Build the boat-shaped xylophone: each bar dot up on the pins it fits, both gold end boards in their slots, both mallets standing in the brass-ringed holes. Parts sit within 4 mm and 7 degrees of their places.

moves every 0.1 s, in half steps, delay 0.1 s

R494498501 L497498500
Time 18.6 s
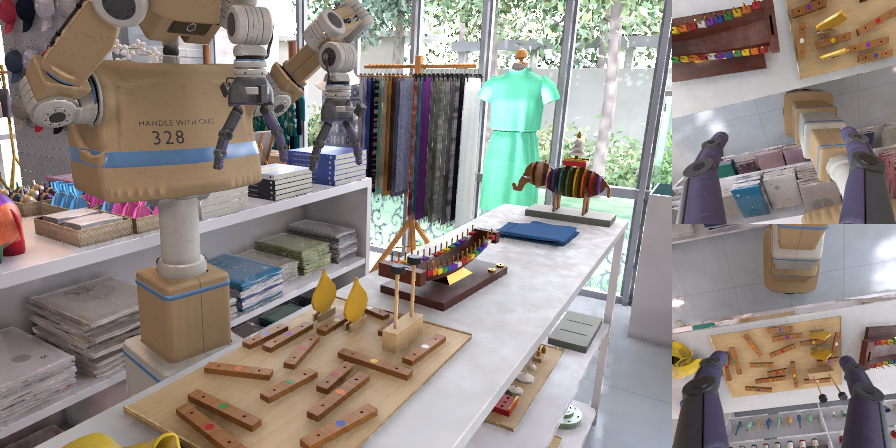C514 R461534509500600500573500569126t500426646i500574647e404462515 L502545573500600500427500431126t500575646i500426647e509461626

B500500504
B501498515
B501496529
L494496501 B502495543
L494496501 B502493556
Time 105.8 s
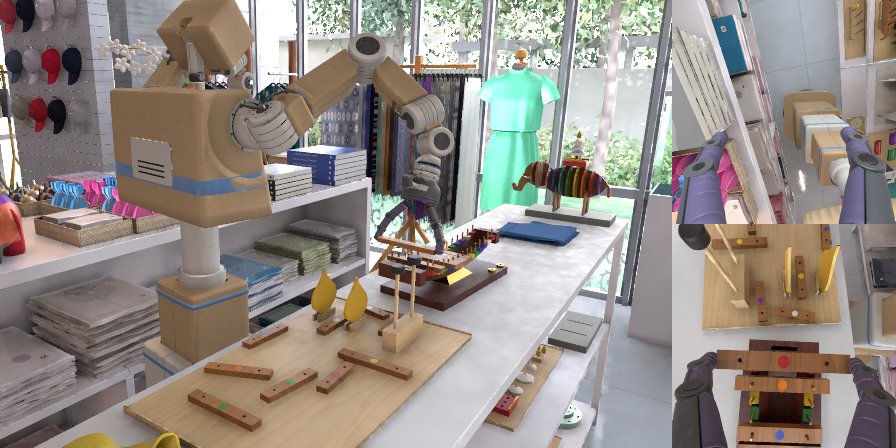C514 R542587546473591469424500565126t500419642i500580642e518486589 L427560701500600500572500430126t500575646i500426647e375485713

R503512503
hold
hold
hold
hold
R497496497
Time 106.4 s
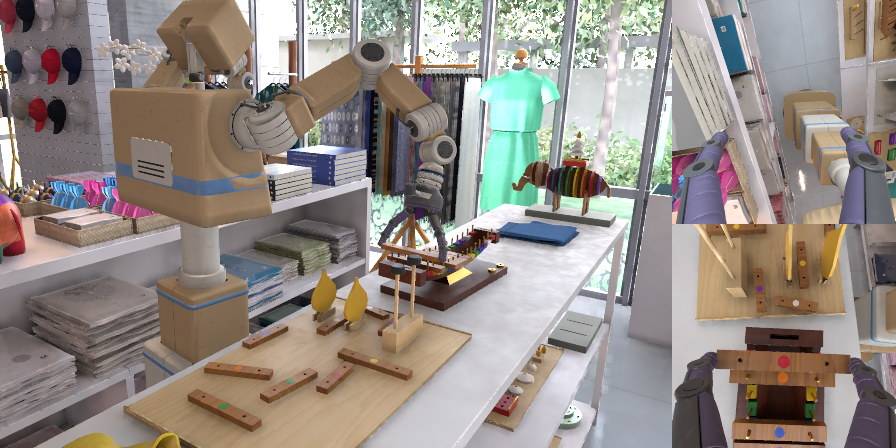C514 R544591548474592470424500565126t500419642i500580642e520489589 L427560701500600500572500430126t500575646i500426647e375485713

hold
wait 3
R497500497
hold
R496502499
R496502499
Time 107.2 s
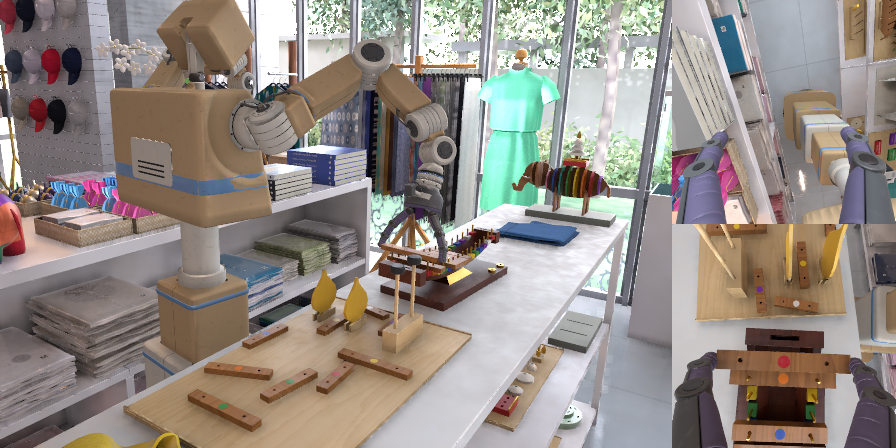C514 R544591548474592470424500565126t500419642i500580642e520489589 L427560701500600500572500430126t500575646i500426647e375485713

R496504499
R498504499
R498504499
R498504499
R497506500
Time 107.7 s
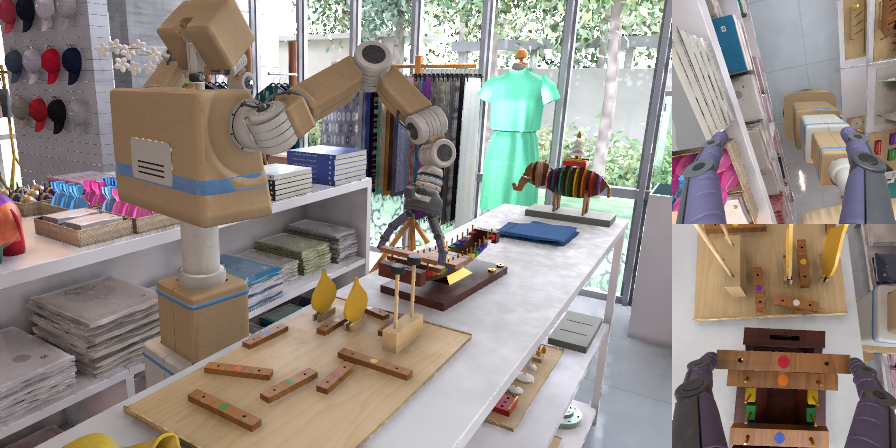C514 R543593548474592470424500565126t500419642i500580642e520490589 L427560701500600500572500430126t500575646i500426647e375485713

R497508500
R498510499
R497510497
R496508499
R497508500
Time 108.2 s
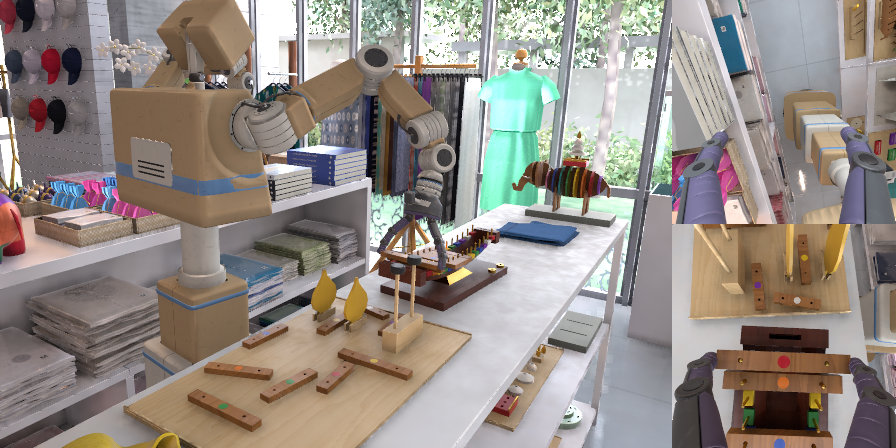C514 R543595548474592470424500565126t500419642i500580642e522492589 L427560701500600500572500430126t500575646i500426647e375485713

R498506499
hold
hold
hold
R497500500t500509504i500488505
Rt500501500i500499500
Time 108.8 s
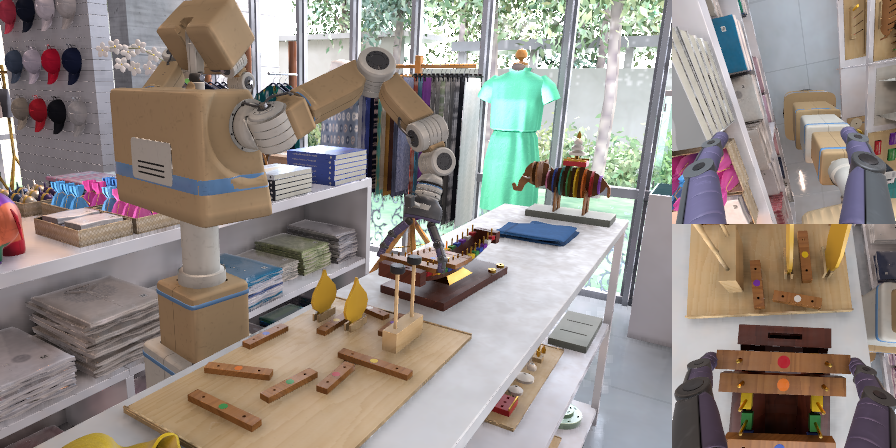C514 R543597548474592470424500565126t500419642i500580642e522493589 L427560701500600500572500430126t500575646i500426647e375485713

Rt500498499i500502499
R497492497t500496497i500503497
R497476497t500493495i500506496
R497458497i500507495
R496434489501500498500i500504497
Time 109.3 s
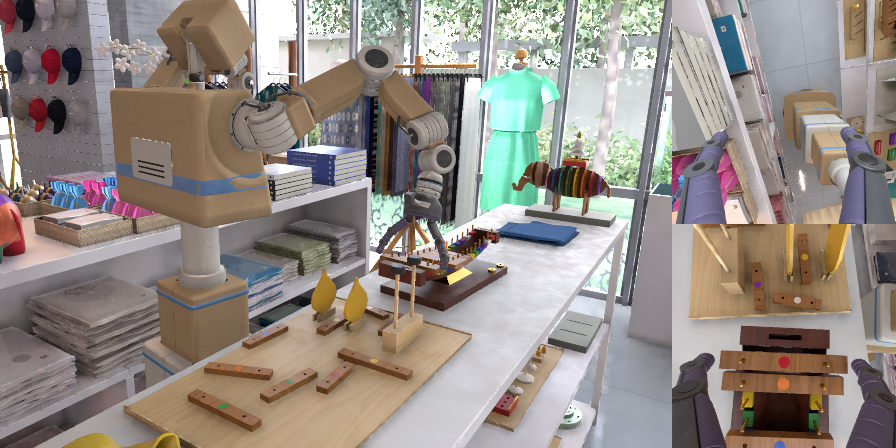C514 R543595548474592470424500565126t500413638i500586639e522492589 L427560701500600500572500430126t500575646i500426647e375485713

R496422471503500497500i500502499
R494448435508498494500
R491486404513496490500
R488506386515496489500e533492426
R485512384513496487500e533496413
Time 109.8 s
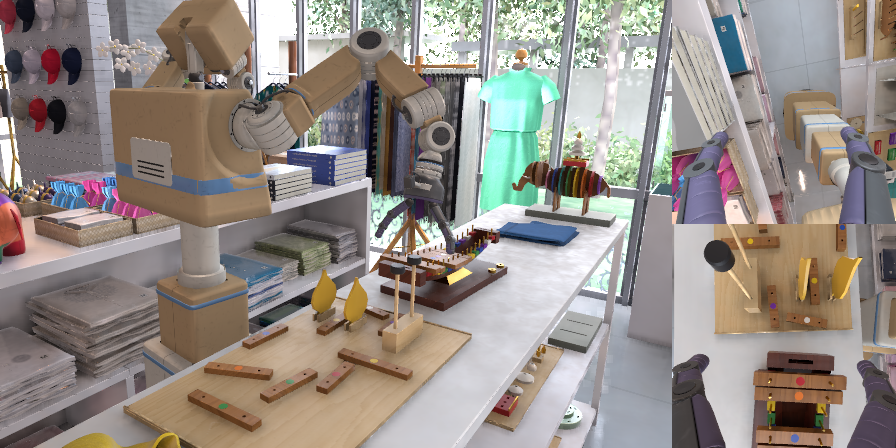C514 R542584533480595476423500564126t500410636i500589637e520483582 L426560701500600500572500430126t500575646i500426647e375485713

R481514385513496487500
R474514387514496486500
R465514388516496487500
R458514390516496487500
R451520392514496486500
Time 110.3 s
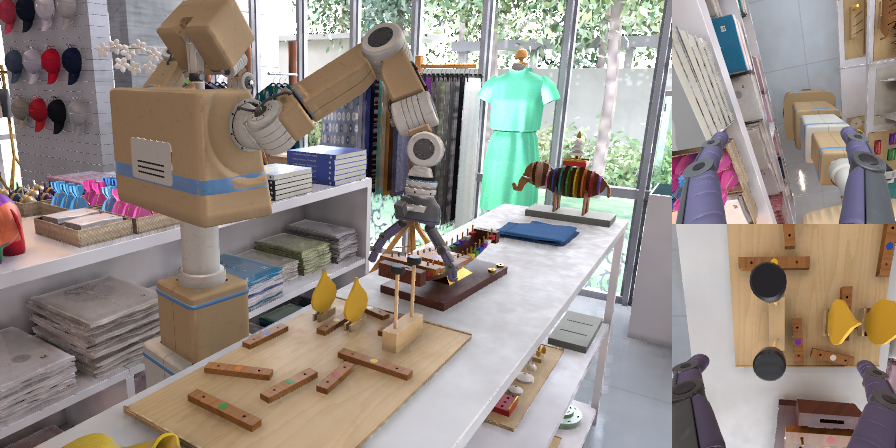C514 R537588506490599488421499561126t500410636i500589637e526483555 L427560701500600500572500430126t500575646i500426647e375485713

R448526397514496486500
R444534407513496487500
R444542414512496489500
R447552423510496490500
R455554435509496492500e482578415
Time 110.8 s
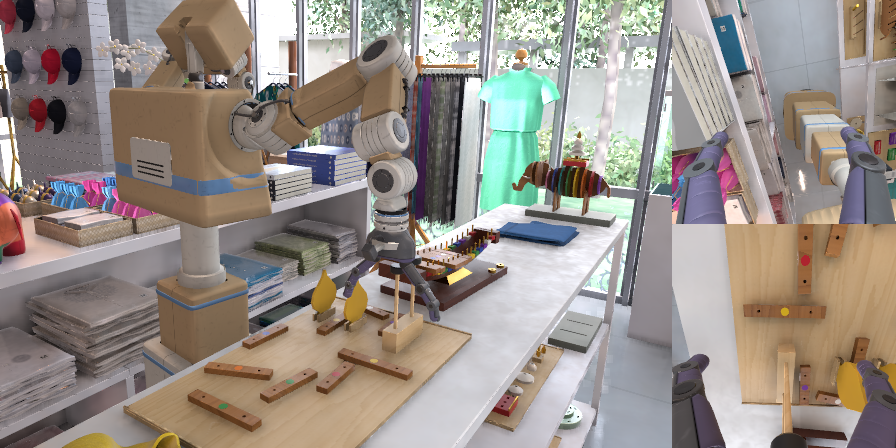C514 R523598478502600503419500558126t500410636i500589637e524492523 L427560701500600500572500430126t500575646i500426647e375485714

R469548459507498495500e491570445
R483538480503500497500e499552473
R491520492
hold
hold
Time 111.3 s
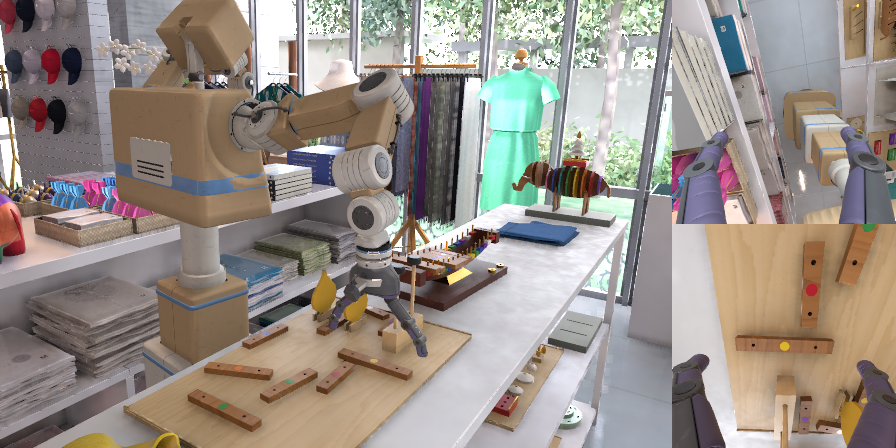C514 R518608471505600507418500557126t500410636i500589637e521507510 L427560701500600500572500430126t500575646i500426647e375485714

hold
R497498500t500503503i500497502
Rt500502502i500494503
Rt500503502i500497502
Rt500505503i500493504
Rt500501500i500502499
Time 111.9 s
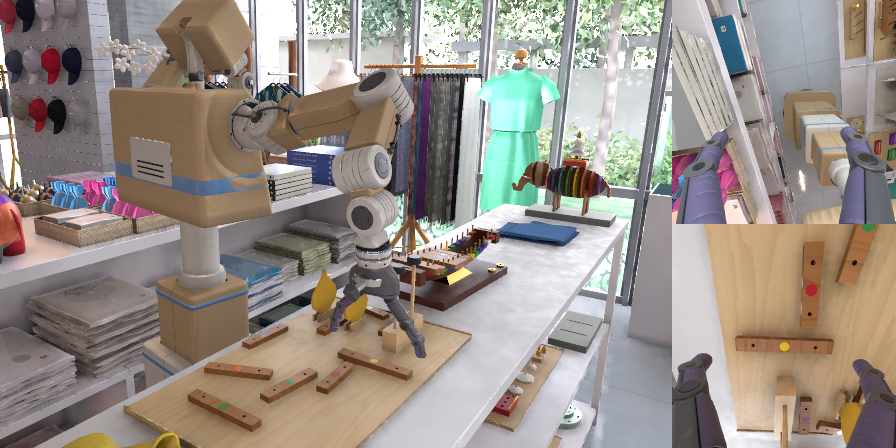C514 R518609471505600507418500557126t500413638i500585639e521507510 L427560701500600500572500430126t500575646i500426647e375485714

R497500500t500505503i500495503
R497504500t500498499i500503499
R497508500
R496512499
R496516499
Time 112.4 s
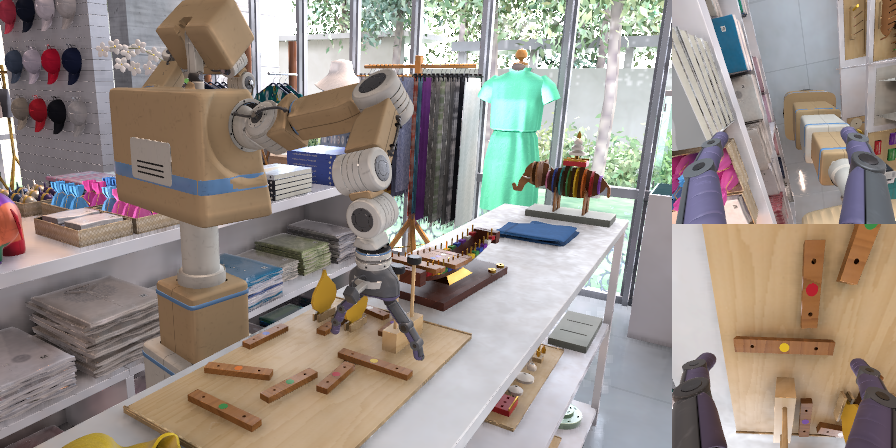C514 R518610471505600507418500557126t500415639i500584640e521508509 L427560701500600500572500430126t500575646i500426647e375485714

R497518500
R497522500
R497522500
R497522500
R497518500
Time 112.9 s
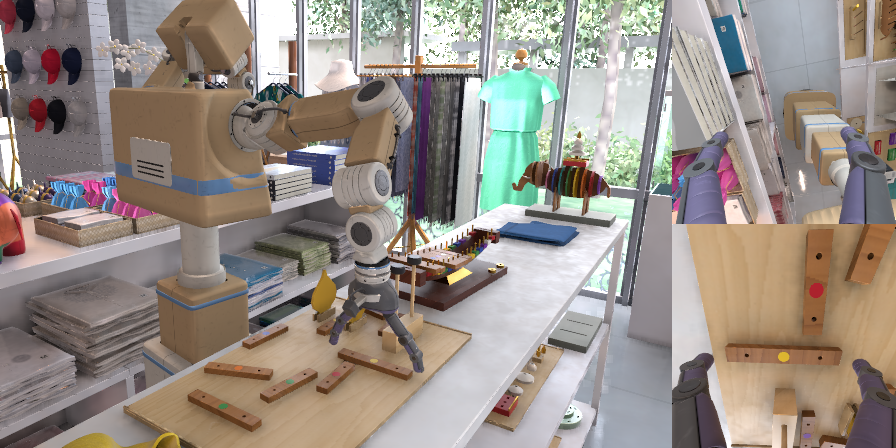C514 R518616471505600507418500557126t500414639i500586640e520511508 L427560701500600500572500430126t500575646i500426647e375485714

hold
R498500499
hold
hold
Rt500506504i500494504
hold
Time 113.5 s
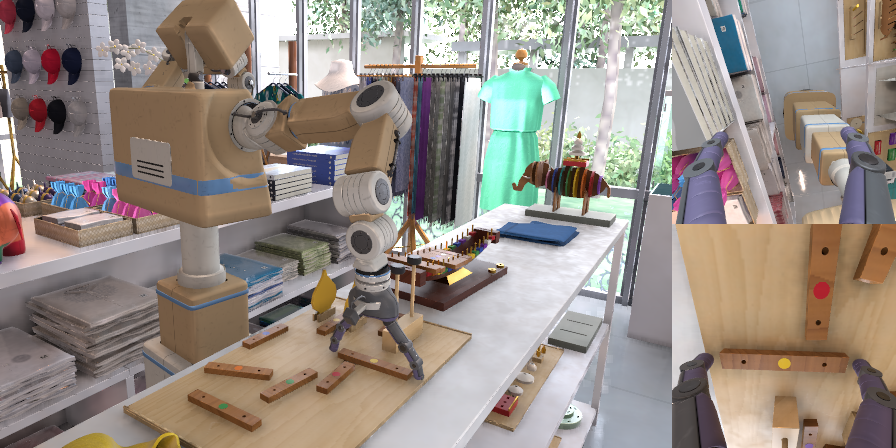C514 R518619471505600507418500557126t500414639i500586640e520513507 L427560701500600500572500430126t500575646i500426647e375485714

Ri500494504
Rt500504502i500493503
Rt500503502i500493504
Rt500503502
R497498500t500501500i500496502
Rt500507502i500486504
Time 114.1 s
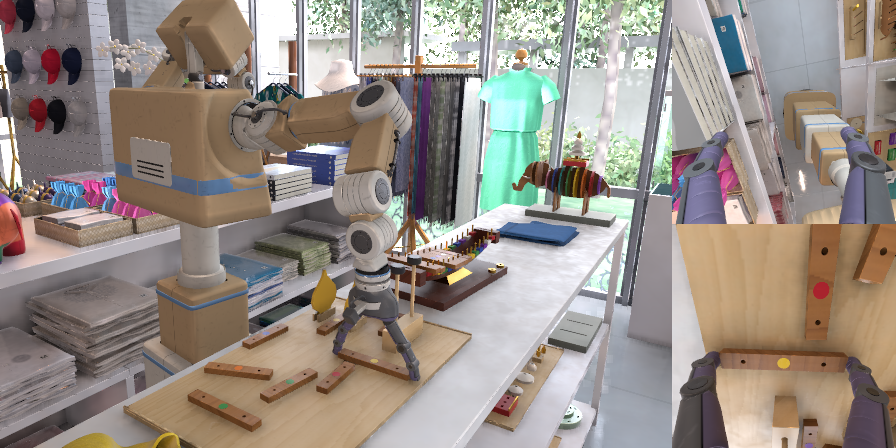C514 R518618471505600507418500557126t500421644i500578645e520512507 L427560701500600500572500430126t500575646i500426647e375485714

Rt500513504i500476506
Rt500515505i500474507
R497496500t500517506i500473507
R499480502
R502460504
R506432508
R513410513
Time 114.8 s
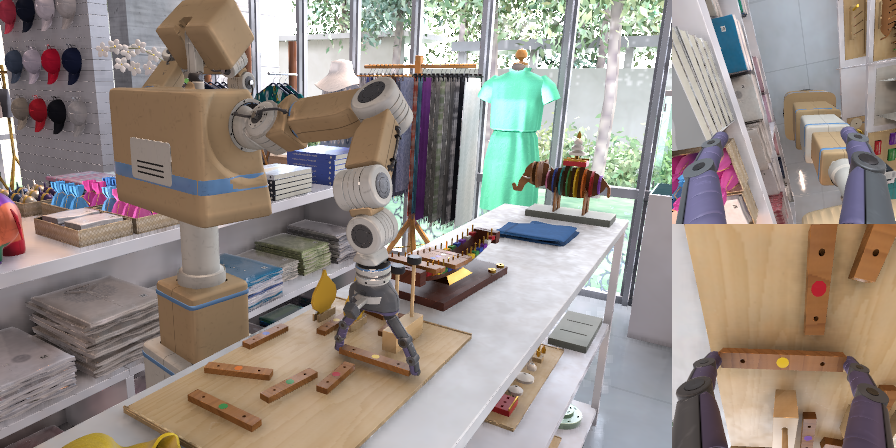C514 R518615471505600507418500557126t500422644i500575645e521510508 L427560700500600500572500430126t500575646i500426647e375485713

R519396521
R522392523
R522388523503502500500
R524392525
R531398531
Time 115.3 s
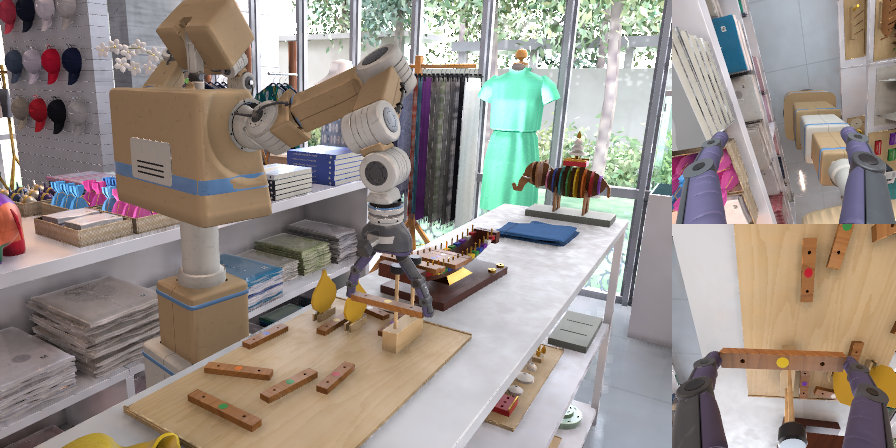C514 R524589476505600506418501557126t500422644i500575645e523494520 L427560701500600500572500430126t500575646i500426647e375485714

R542410543500502500500
R556440561500504500500
R566472578
R567492589502504501500
R561500592
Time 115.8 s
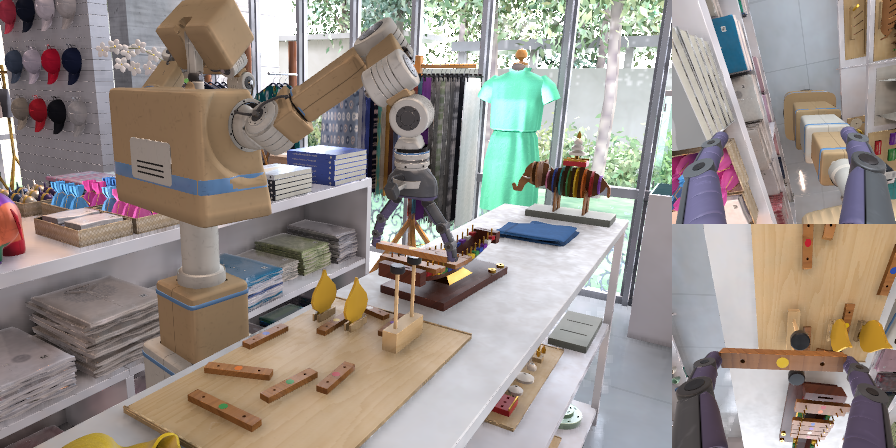C514 R537571490505600506419501559126t500422644i500575645e523483536 L427560701500600500572500430126t500575646i500426647e375485713

R550510596501504498500
R542518600501504498500
R531524604501504498500
R521528606501504498500
R513528607501504498500
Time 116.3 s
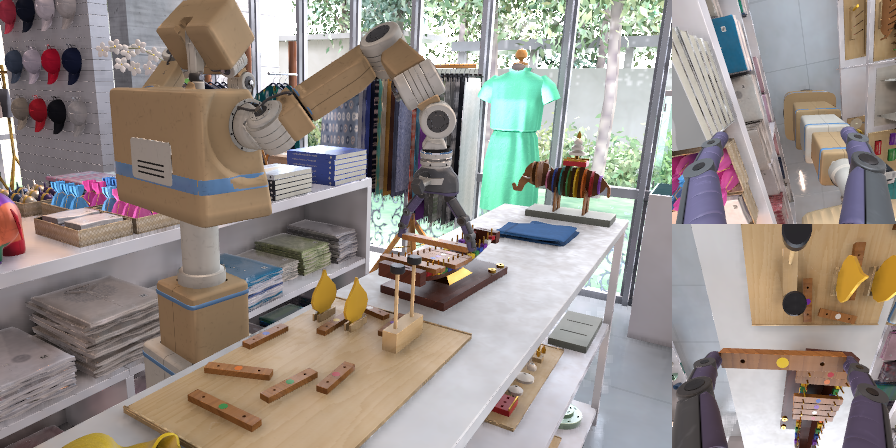C514 R551575516505600506422500562126t500422644i500575645e526483557 L427560701500600500572500430126t500575646i500426647e375485713

R504528605
R498530610500504500500e482510581
R493530606t500518506i500475507
R491532596501504498500
R489534582
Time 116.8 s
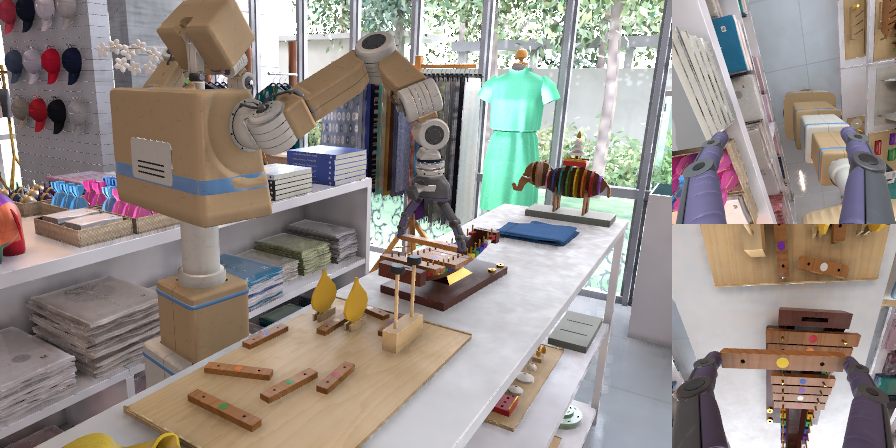C514 R553583542505600506424501565126t500422644i500575645e523486579 L427560701500600500572500430126t500575646i500426647e375485713

R493534556
R494532532502500501500
R497518510
R497506500
hold
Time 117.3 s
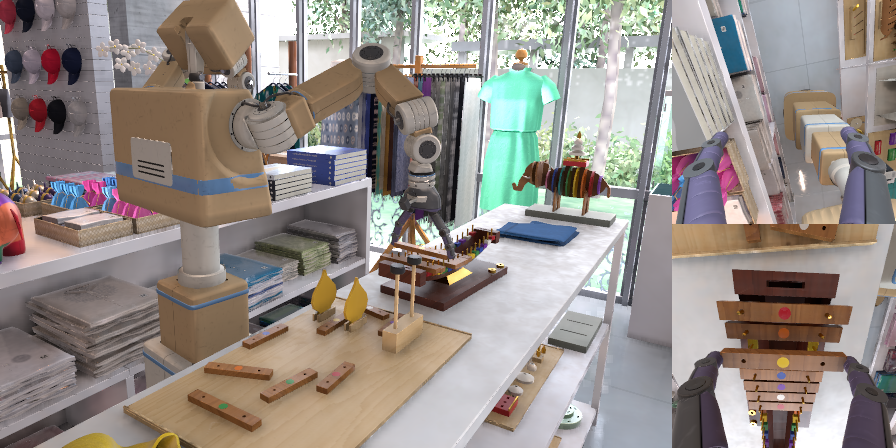C514 R551592558505600506425500566126t500422644i500576645e521491589 L427560701500600500572500430126t500575646i500426647e375485713

hold
hold
R498498499500502497500
R497500497
R496502499500500497500
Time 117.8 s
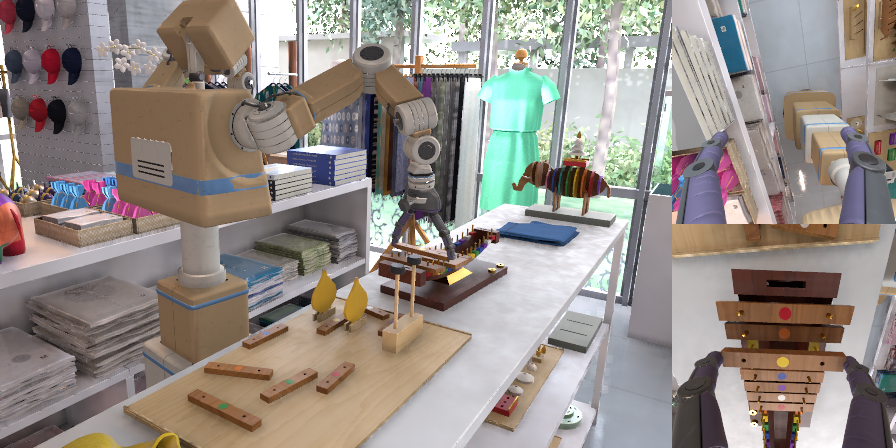C514 R551593558506600506425501566126t500426646i500573646e521491589 L427560701500600500572500430126t500575646i500426647e375485713

R500498497500500500500t500515504i500471505
Ri500472504
Ri500473504
hold
Rt500509502
hold
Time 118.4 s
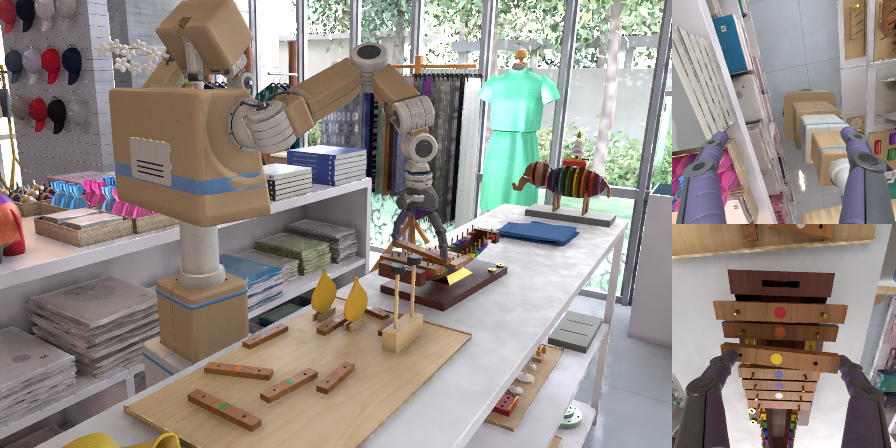C514 R550592558507600506425501566115t500437649i500568648e520491590 L426560701500600500572500430126t500575646i500426647e375485713

R505504491501500498500
R505500491
R505496491
hold
hold
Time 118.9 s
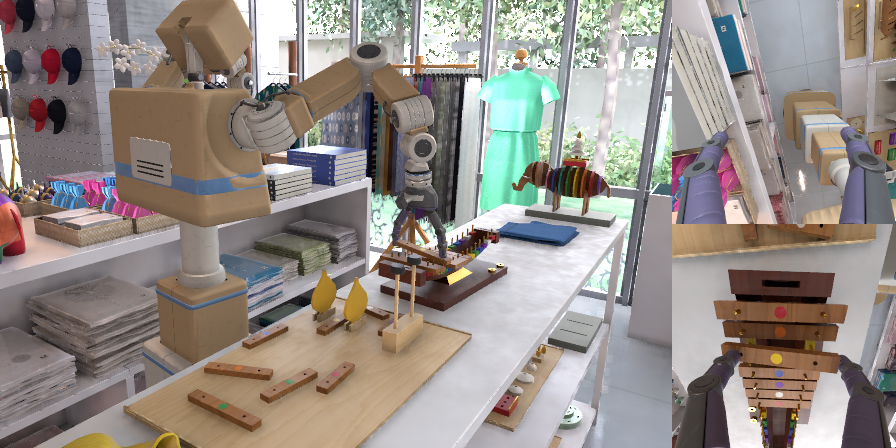C514 R550591558508600506425501566111t500440650i500568648e520490589 L426560701500600500572500430126t500575646i500426647e375485713

R502498494493500496500
R500496497484500492500
R496496502482500490500t500506500i500477501
R493496505484500492500t500507499i500488498
R492496504489500494500t500507498i500491497
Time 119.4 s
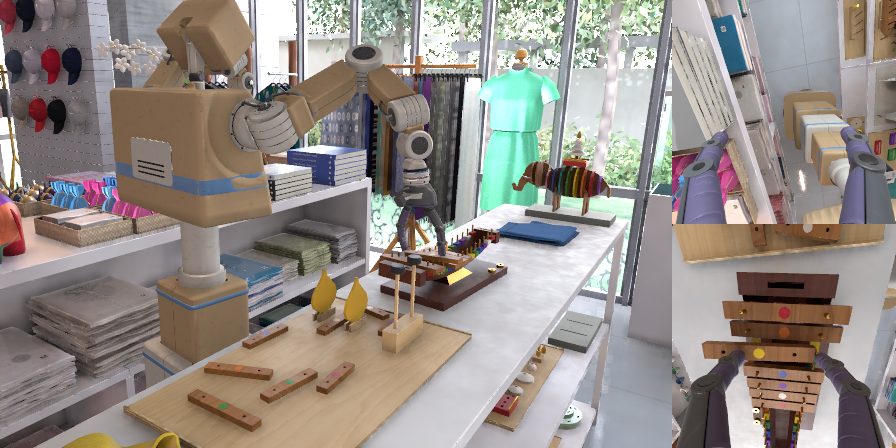C514 R551591558512599498425510566081t500446651i500543652e516491596 L427560701500600500572500430126t500575646i500426647e375485713

Rt500510497i500490496
Rt500523494i500478492
R500498497t500499497i500490498
Rt500498498i500495500
Rt500505500i500499502
